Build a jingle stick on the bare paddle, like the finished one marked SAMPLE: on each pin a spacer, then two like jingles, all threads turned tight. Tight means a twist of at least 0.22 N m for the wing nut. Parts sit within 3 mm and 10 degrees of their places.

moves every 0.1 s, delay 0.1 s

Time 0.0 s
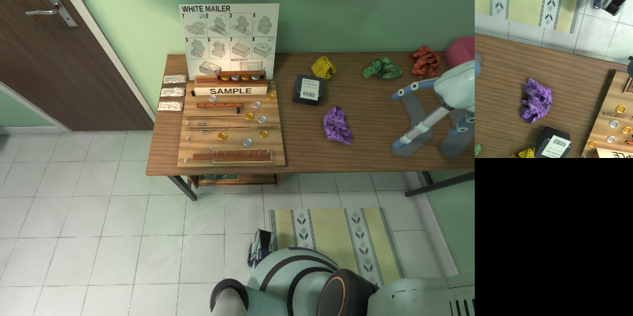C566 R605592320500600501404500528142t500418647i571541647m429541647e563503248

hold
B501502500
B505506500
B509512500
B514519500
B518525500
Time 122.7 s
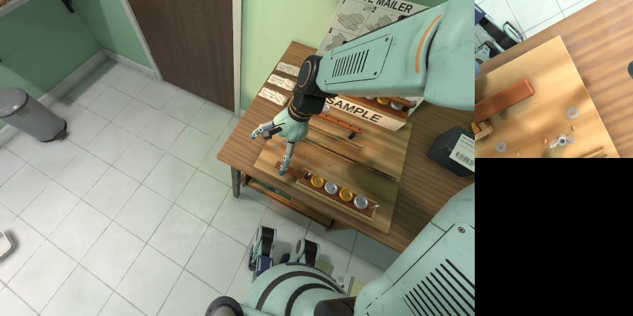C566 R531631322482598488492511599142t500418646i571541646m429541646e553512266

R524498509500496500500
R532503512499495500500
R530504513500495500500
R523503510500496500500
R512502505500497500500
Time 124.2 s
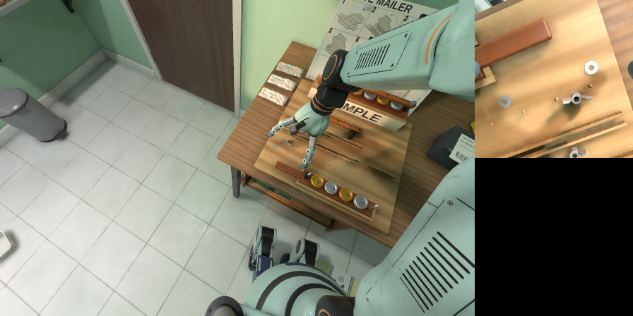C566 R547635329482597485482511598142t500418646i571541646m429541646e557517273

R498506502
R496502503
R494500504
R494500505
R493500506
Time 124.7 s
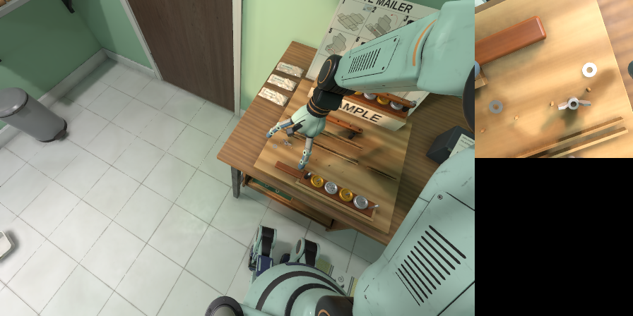C566 R545637330482597486482511598142t500418646i571541646m429541646e557518275

R493500506
R493500506
R494500505
R497500503
R499500501
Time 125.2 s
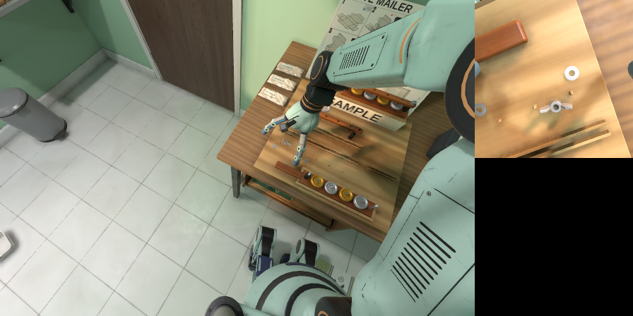C566 R542637333482597486482511598142t500418646i571541646m429541646e556519277

hold
hold
hold
hold
R503500502
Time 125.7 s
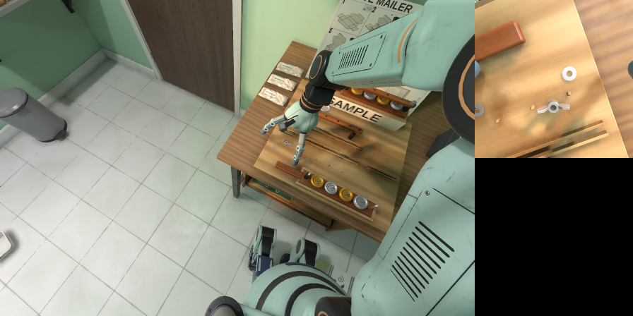C566 R542637333482597486482511598142t500418646i571541646m429541646e556519277

R506500503
R506500505
R504500506
R498500505
R493500504
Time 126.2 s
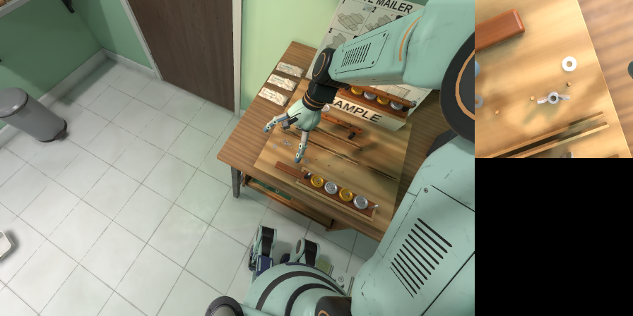C566 R544637335482597486482511598142t500418646i571541646m429541646e556520278

R490500503
R490500502
R494500501
hold
hold
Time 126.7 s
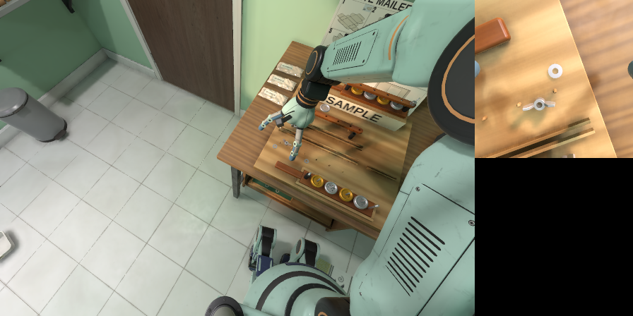C566 R540637337482597486482511598142t500418646i571541646m429541646e555521279

R502500503
R504500505
R499501505
R493500503
R490500502
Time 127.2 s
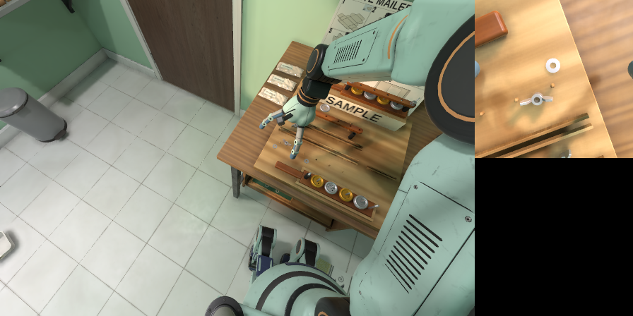C566 R540637338482597486482511598142t500418646i571541646m429541646e554522280

R490500502
hold
hold
R500500500
hold
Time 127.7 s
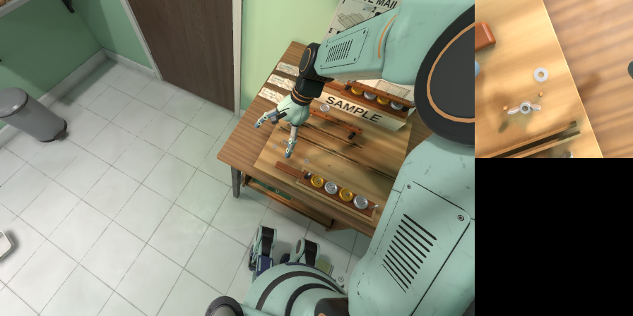C566 R537637339482597486482511598142t500418646i571541646m429541646e553522280

hold
R501500501
R502500502
R498500502
R493500503
R490500504
R490500503
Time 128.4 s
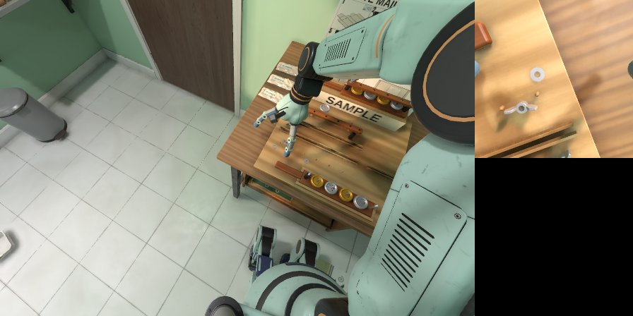C566 R536637340482597486482511598142t500418646i571541646m429541646e553522281

hold
hold
R500500500
hold
R499500501
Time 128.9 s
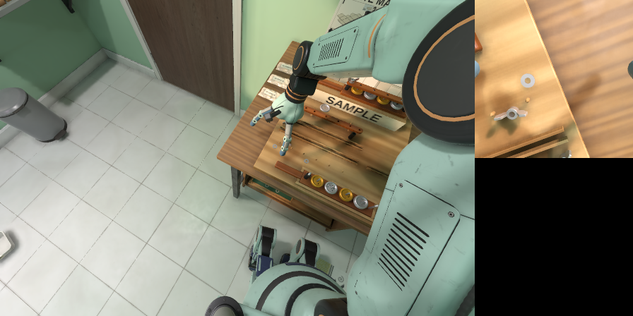C566 R533637341482597486482511598142t500418646i571541646m429541646e552523282

R497500502500500499500
R493500503
R492500504
R492500504
R496500502
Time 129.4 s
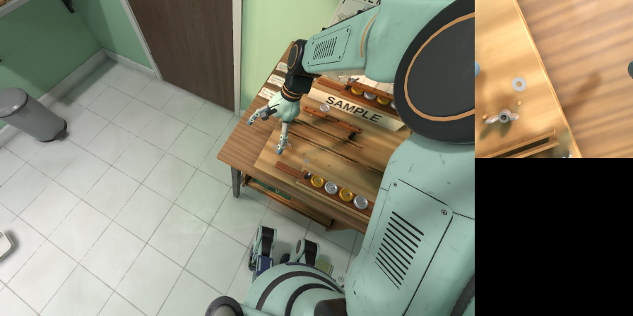C566 R530637342483598486483511598142t500418646i571541646m429541646e550524283

R500497500
R503487499
R503479498
R502485499
R500495500
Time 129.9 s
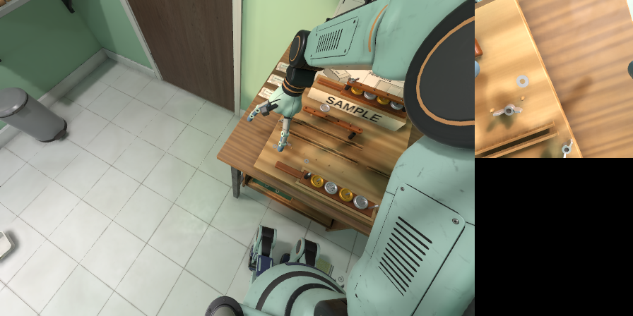C566 R530631342483598486483511598142t500418646i571541646m429541646e551522280

hold
R500500500
R501499500
R506496501500499500500
R513494503500498500500
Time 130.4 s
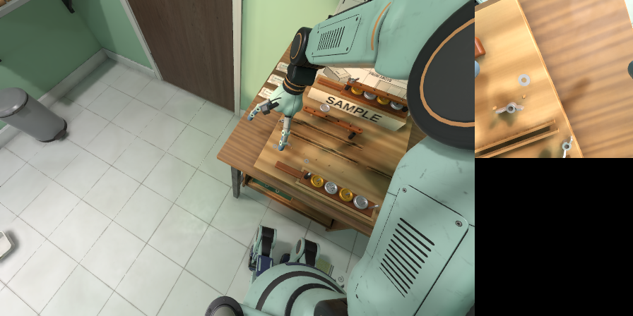C566 R532630342483598486482511598142t500418646i571541646m429541646e551521279

R525496507500497500500
R536500510500495500500
R543502511500494500500
R546503511500494500500
R547503512500494500500
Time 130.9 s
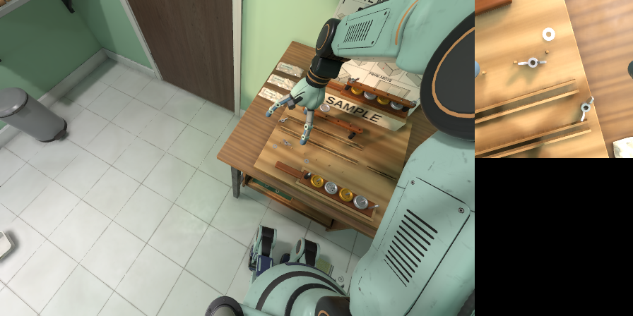C566 R549630347484597484474511596142t500418646i571541646m429541646e556523282

R547503512500494500500
R544502511500494500500
R541503510500494499500
R531506508500496499500
R520508505500498499500
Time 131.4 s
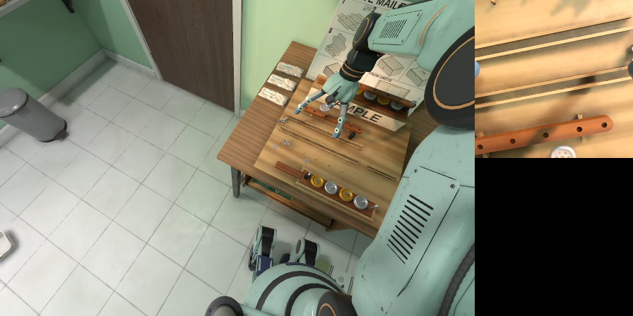C566 R574632353485597482463511592142t500418646i571541646m429541646e567532288

R510506502
hold
hold
hold
R500504500
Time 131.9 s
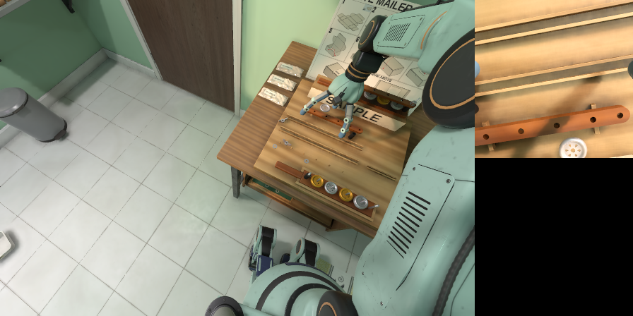C566 R577633354486597482463512592142t500418646i571541646m429541646e568533289

R501508499
R501510499
R500508500
R498505501
R496502503
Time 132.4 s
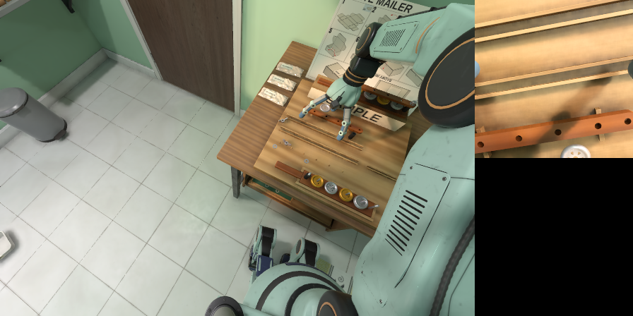C566 R577637354486597482463512592142t500418646i571541646m429541646e568534290

R493500504
R491500505
R490500505
R491500505
R491500505
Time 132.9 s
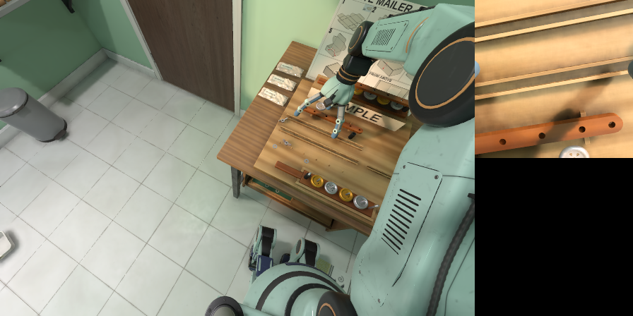C566 R572637356487597482463512592142t500418646i571541646m429541646e566536292

R491500505
R494500503
hold
hold
hold
R496500503
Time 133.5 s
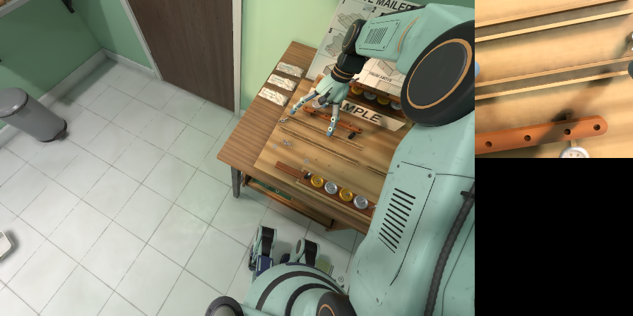C566 R569637358486597482463512592142t500418646i571541646m429541646e565536293

R492500505500499501500
R490500506
R490500506
R490500506
R490500506
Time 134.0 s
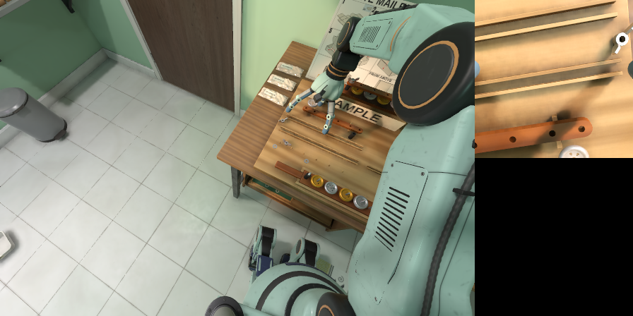C566 R565637360486597482462511592142t500418646i571541646m429541646e563538294

hold
R498500501
hold
hold
R496500503
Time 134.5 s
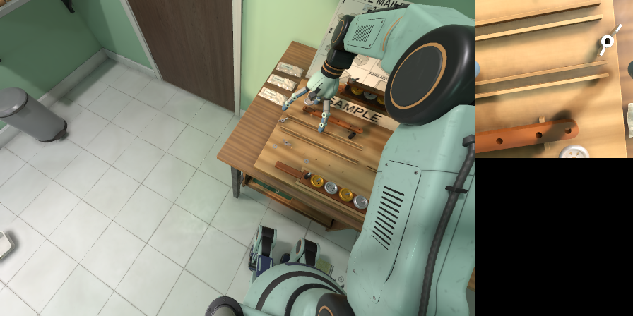C566 R563637362486597482462511592142t500418646i571541646m429541646e563539295

R491500505
R490500505
R490501505
R490501506
R491500505
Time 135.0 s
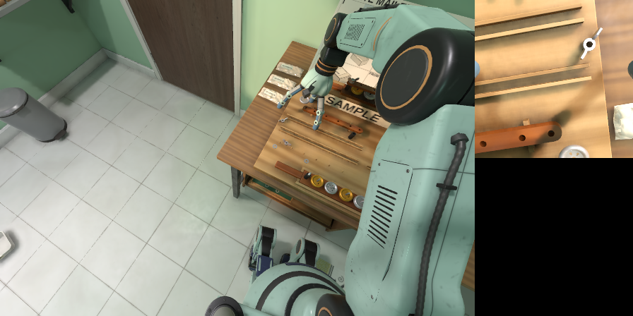C566 R558637364486597482462511592142t500418646i571541646m429541646e561540296

R495499503
R500497500
R502493499
R503490498
R502493499
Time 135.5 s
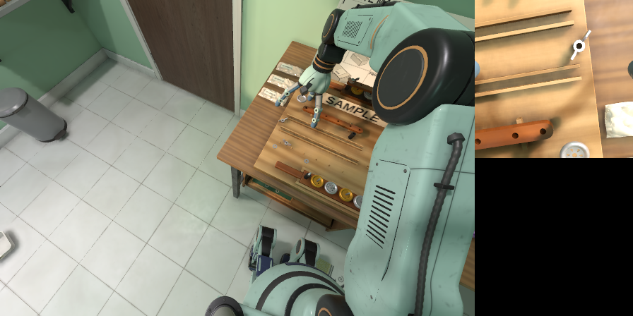C566 R557635365486597482462511592142t500418646i571541646m429541646e560540296

hold
R500500500
hold
R500498500t500506500i494497500m506497500
R500492500t500513500i489494500m511494500
R500485501t500512500i489494500m511494500
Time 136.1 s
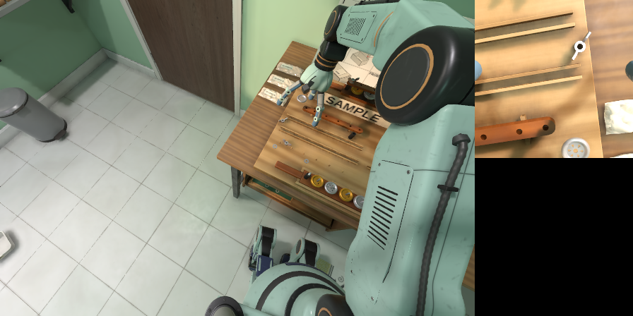C566 R557632365486597482462511592133t500425647i564537647m435537647e560539295

R501481503501500499500t500509500i490494500m510494500
R502482506501499499500t500506500i490494500m511494500
R503487510502497498500t500504500i490494500m511494500
R504493514504495498500t500505500i490494500m511494500
R503497514504494498500t500507500i490494500m511494500
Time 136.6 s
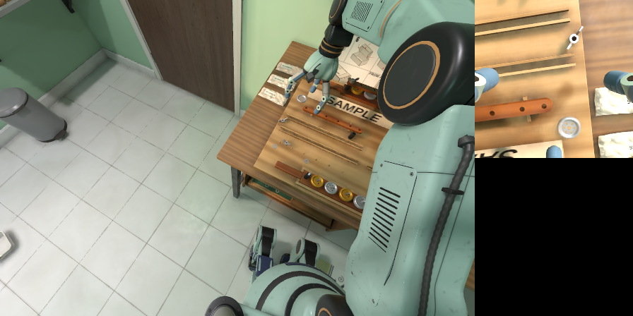C566 R558624369489598485458509590101t500437647i549528647m452528646e560538295

R503499513504495497500t500508500i489494500m511494499
R504501513504496497500t500509500i490494496m510494495
R503503512503496498500t500509500i490494492m510494491
R503504511503496499500t500509500i488493487m511493488
R503503510503496498500t500510498m504497494
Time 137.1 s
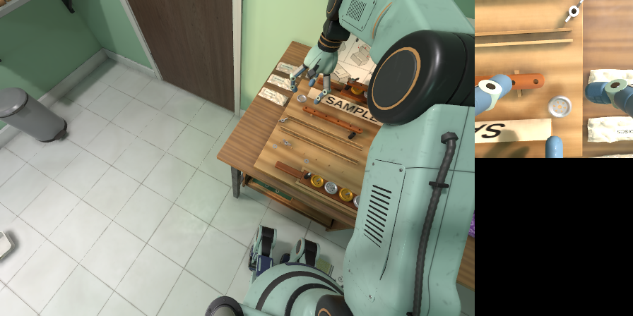C566 R560625376494599491451505587064t500451647i531518638m470518637e559542297

R503503508503496498500t500512492i497498494m503498495
R502504508503497499500t500512489i499499498m502499498
R502505508503497499500t500511491i498499500m501500500
R502506507503497498500t500506500i495497499m504498498
R502506506503497498500t500497504i499500500m501500499
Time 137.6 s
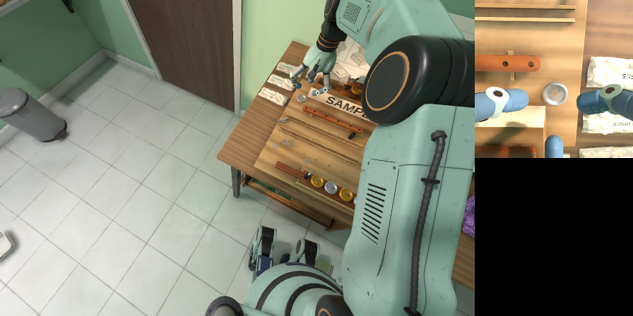C566 R562628381497600496445502584045t500468637i525514633m473515633e559544299

R501506505502497498500t500499499i501501500m500500499
R501507504502497499500t500502495i501501500m500499500
R501508504502497499500t500503497i497498499m504498499
R501508502502498499500t500502496i501500500m499500500
R500507502m499501500
